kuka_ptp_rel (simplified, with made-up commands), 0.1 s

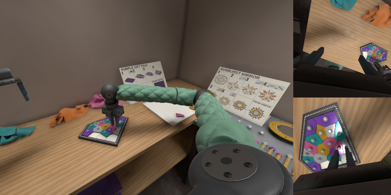R joints 59 66 -58 123 -99 99 119, 632 -360 63, 0 0 -100, -92 -39 0, 20. L joints 105 25 -89 92 -77 96 -112, 788 -10 295, 0 0 -100, 0 -100 0, 110. Torso joints 546. Base. Camera 124 -70 551, 59 -64 -49, -74 -68 1

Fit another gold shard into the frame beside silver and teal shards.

R: PTP_REL {A1 -0.83, A2 3.21, A3 0.56, A4 0.34, A5 0.82, A6 -1.41, A7 -7.42}
